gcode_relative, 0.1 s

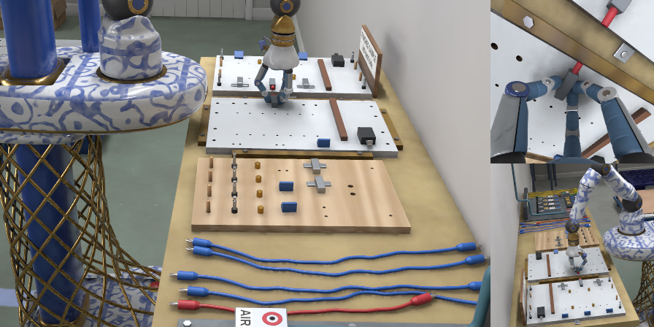R 409 160 35, -2 2 -100, 100 0 -2, 12, tips 0 -25 145, 6 5 146, -8 5 146. Base. Camera 302 -1434 681, 1 88 -47, 100 0 2

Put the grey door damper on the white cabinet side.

G91 G1 X0.1 Y0.0 Z3.7 A0.0 B0.0 C0.0 S27.3
M100 (thumb) 0.0 -7.4 0.9
M100 (index) 10.3 5.2 0.8
M100 (middle) -9.3 5.2 0.8
